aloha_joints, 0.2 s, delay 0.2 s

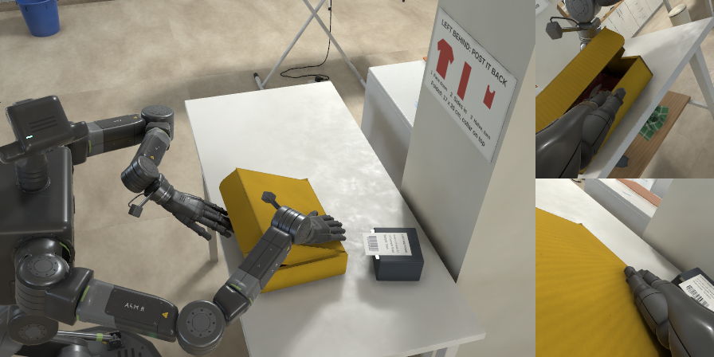R joints 85 27 -65 72 72 -64 20, 665 -83 49, -9 21 -97, 91 41 1, 29, tips 55 104 74, 27 143 97, 4 153 102, -17 144 98, -39 123 85. L joints 85 29 -78 138 40 -93 75, 394 6 57, 13 -6 -99, -90 42 -14, 29, tips 56 -104 75, 27 -143 97, 4 -153 102, -18 -143 100, -40 -123 86. Torso joints 174. Base. Camera 311 -1066 1187, 19 73 -66, 97 -25 0
[1.489, 0.503, -1.364, 2.408, 0.696, -1.627, 1.315, 0.30, 0.056, -0.104, 0.075, 0.027, -0.143, 0.097, 0.004, -0.153, 0.102, -0.018, -0.143, 0.100, -0.040, -0.123, 0.086, 1.489, 0.474, -1.131, 1.264, 1.252, -1.109, 0.357, 0.30, 0.055, 0.104, 0.074, 0.027, 0.143, 0.097, 0.004, 0.153, 0.102, -0.017, 0.144, 0.098, -0.039, 0.123, 0.085, 0.174, 0.000, 0.000, 0.000]

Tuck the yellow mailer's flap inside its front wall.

[1.557, 0.441, -1.296, 2.481, 0.813, -1.756, 1.396, 0.30, 0.056, -0.104, 0.075, 0.027, -0.143, 0.097, 0.004, -0.153, 0.102, -0.018, -0.147, 0.095, -0.040, -0.122, 0.086, 1.490, 0.467, -1.137, 1.251, 1.259, -1.124, 0.348, 0.26, 0.055, 0.104, 0.074, 0.026, 0.136, 0.105, 0.004, 0.153, 0.102, -0.017, 0.145, 0.098, -0.039, 0.123, 0.085, 0.174, 0.000, 0.000, 0.000]
